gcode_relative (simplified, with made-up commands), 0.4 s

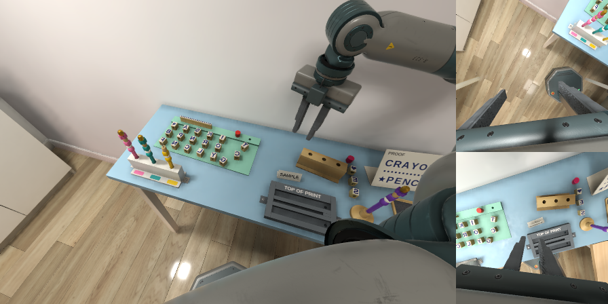R 399 -355 257, 1 0 -100, -88 -47 -1, 32. L 424 457 390, 0 0 -100, 0 -100 0, 128. Base. Camera 124 -26 651, 57 -21 -80, -35 -94 0

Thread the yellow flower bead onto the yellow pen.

T1 G91 G1 X-63.7 Y-100.9 Z-0.1 A0.3 B-0.1 C-9.5 S32.0
T2 G91 G1 X-0.1 Y-0.4 Z0.2
